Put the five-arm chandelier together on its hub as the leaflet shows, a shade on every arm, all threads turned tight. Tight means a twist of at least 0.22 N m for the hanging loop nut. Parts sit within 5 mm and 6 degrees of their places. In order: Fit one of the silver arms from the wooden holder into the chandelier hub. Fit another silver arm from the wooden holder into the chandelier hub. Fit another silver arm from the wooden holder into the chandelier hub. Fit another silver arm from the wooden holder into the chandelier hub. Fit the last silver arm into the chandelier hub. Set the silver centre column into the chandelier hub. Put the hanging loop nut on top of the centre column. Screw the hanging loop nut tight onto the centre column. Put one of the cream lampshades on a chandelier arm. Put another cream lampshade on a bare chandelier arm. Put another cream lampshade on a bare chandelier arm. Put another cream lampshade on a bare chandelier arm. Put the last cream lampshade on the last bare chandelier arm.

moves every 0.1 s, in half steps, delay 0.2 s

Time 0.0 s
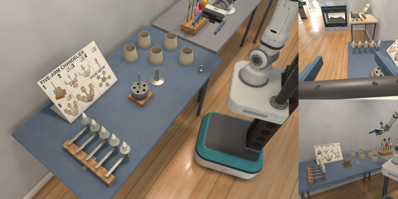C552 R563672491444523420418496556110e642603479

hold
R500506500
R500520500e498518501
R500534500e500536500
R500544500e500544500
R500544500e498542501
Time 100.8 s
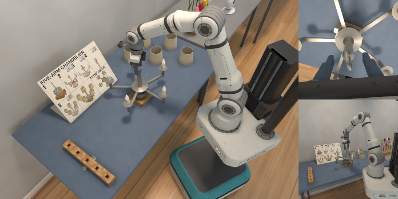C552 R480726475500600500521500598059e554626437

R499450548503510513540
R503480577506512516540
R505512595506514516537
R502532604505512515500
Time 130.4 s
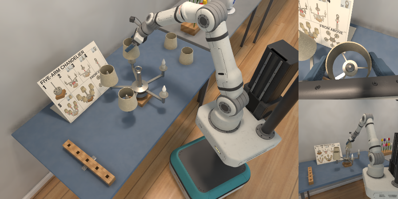C552 R463719517435575510515500599086e558629452

R502526499
R500522500
R500518500
R500512500
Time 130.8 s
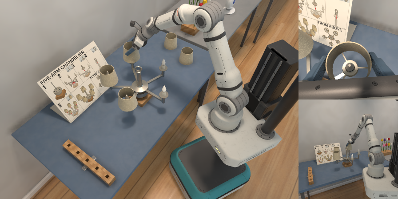C552 R464725517435575510515500599086e556631455

hold
hold
hold
R500510500
R500520500
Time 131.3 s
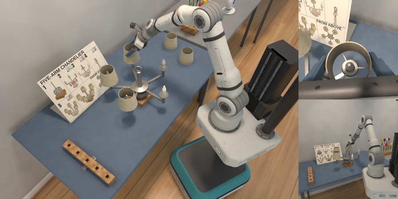C552 R464727517435575510515500599086e556632456

R500524500
R500520500500500500524
R500512500
R500504500
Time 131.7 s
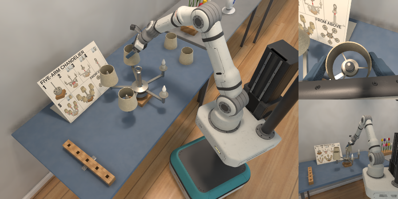C552 R463731517435575510515500599086e554633457

hold
hold
hold
R500494500
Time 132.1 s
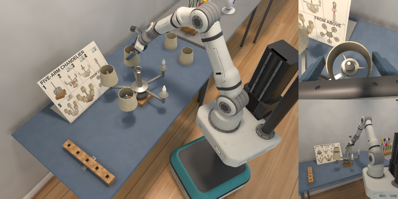C552 R463732517435575510515500599104e554634457

R500472500500504500500
R503446503500508500500
R509424511500510500500
R521420524500514500500
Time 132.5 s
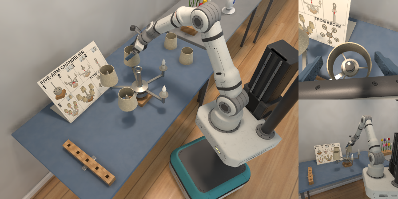C552 R463730518435575511517500599110e555633456

R540448547500516500500
R557488567499516498500
R564520577499514498500
R565534576500512500500
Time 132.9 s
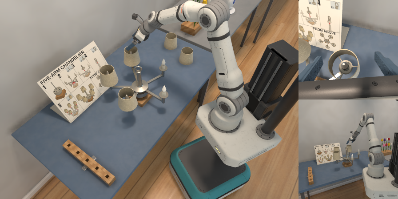C552 R468715523436575517526500596110e561628452

R564538574500512500500
R563540573502512499500
R563540573502512499500
R565540573499514498500
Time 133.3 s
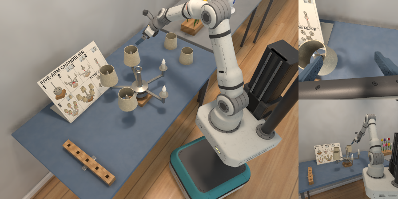C552 R482721540439576523536501593110e564631460

R565538573499514498500
R564538574502512499500
R563540573502512499500
R564540574500512500500
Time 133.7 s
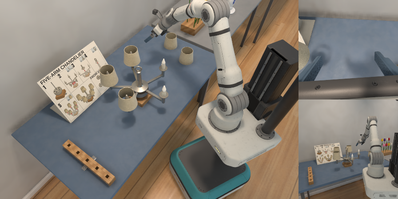C552 R496730556442576528544501590110e566636470

R565540573500512500500
R564538572500512500500
R563538573500512500500
R563538573500512497500
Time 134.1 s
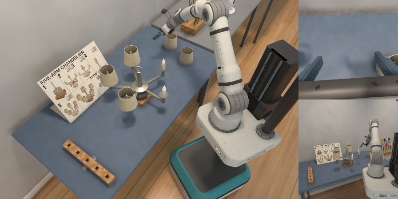C552 R510739573445576533552501585110e570643480

R565540573500512497500
R564540572500514500500
R559548568500514500500
R551554559500512500500
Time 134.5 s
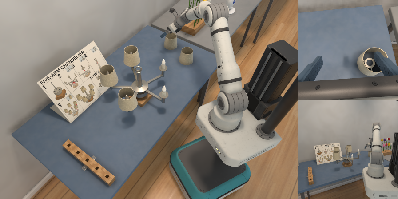C552 R524748589449577537559500581110e575653491

R535554538502510499500
R518544518502508499500
R505524506
hold
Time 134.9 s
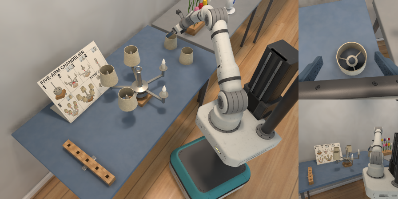C552 R535759602452577542566501575110e578664500

R500500500
hold
R498504501
R489524509
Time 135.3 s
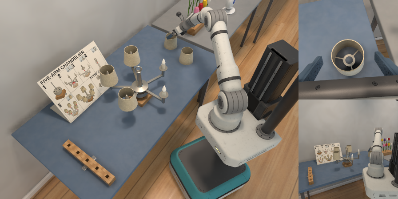C552 R535762603453577543568500574110e578666501

R479544515
R476552518
R479546515
R488526508
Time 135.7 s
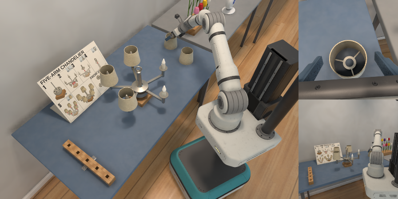C552 R532769605453577542567500574110e577671503

R497508503
hold
R500500500500500500473
hold
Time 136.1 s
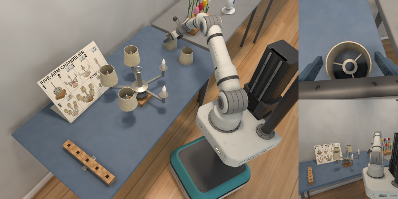C552 R530773606453577543568500574110e575677506

hold
hold
hold
hold
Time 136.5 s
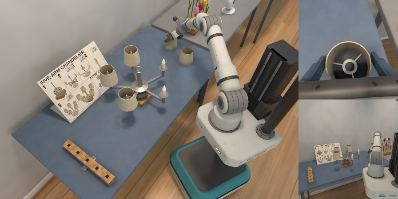C552 R530773606453577543568500574088e575677506

R500496500
R499474498500496500496
R499448496500492500500
R498420489500484500500
R496404477500476500500
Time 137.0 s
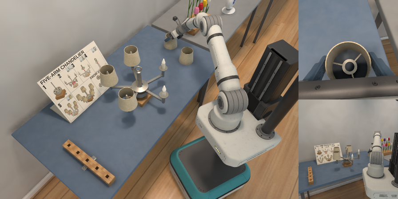C552 R530772606453577542567500575085e575676505

R493400461500470500500
R490404445500468500500
R488414431500468500500
R488424418500468500500
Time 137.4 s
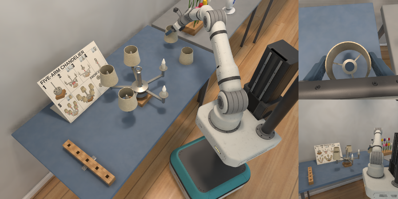C552 R529752601446577534553500584085e578665500

R487436408498468501500
R486444401497468500500
R485454397499470498500
R484460392500472500500
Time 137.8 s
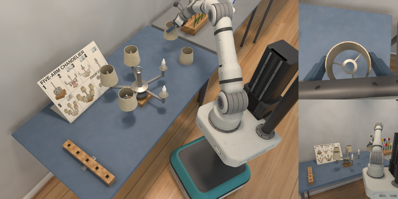C552 R527735584440577521532499595085e579650490

R484464392498472501500
R484464392498472501500
R484466392497474500500
R486466391499474498500
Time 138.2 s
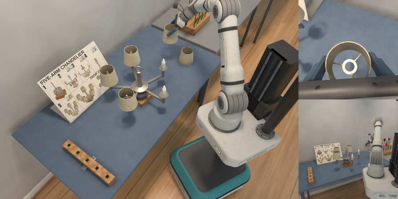C552 R524726561437577508511499599085e580638477

R486464391500472500500
R486464391498472501500
R486464391497472500500
R487466393499472498500
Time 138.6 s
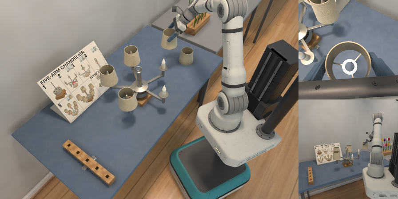C552 R521718538437577495491499600085e581628462

R487466393500472500500
R487464393500474500500
R487464393498474501500
R487464393498472501500
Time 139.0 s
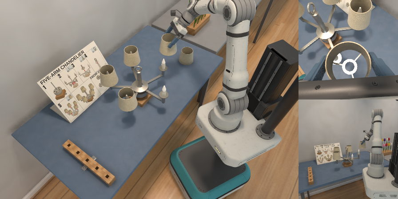C552 R519711514439577482471499596085e582621448

R487464393499472498500
R487466393499472498500
R488466391498472501500
R488470391498472501500
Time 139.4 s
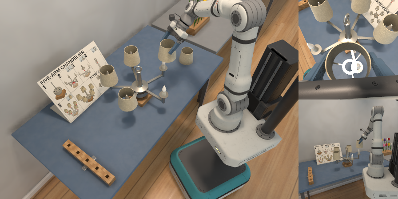C552 R517703491444578471453500588085e585617433

R487478390500468500500
R487490390500466500500
R491512400497464500500
R494536413497462500500
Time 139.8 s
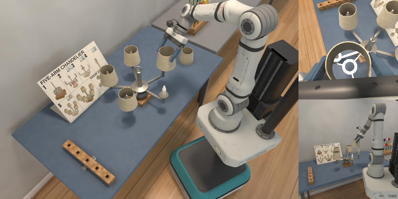C552 R514697467452578459435499576085e590615420

R496562440498466501500
R498576464500470500500
R500568484500482500500
R499552496
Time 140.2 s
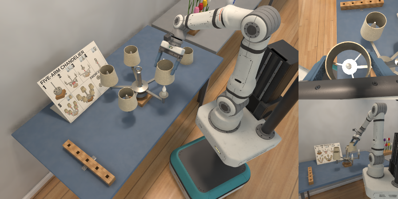C552 R513704449464577448417500556085e590615419

R502528499
hold
hold
hold
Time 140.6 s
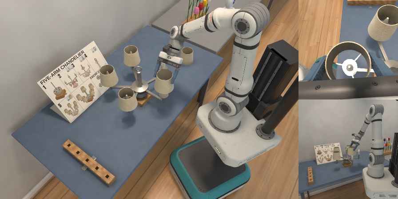C552 R513715447469577445413500549085e584616425

R500512503
R501526502500500497500
R501532502
R500532500
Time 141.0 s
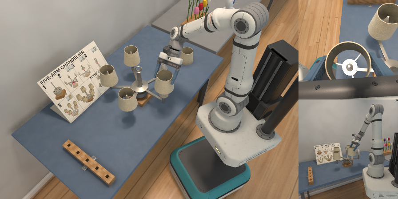C552 R513717447469577445413500549085e584616425

R500530500
R500526500
R500522500
R500518500
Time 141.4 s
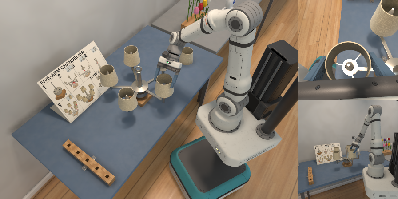C552 R513724447470578445413501549085e580617429

R500510500
hold
hold
hold
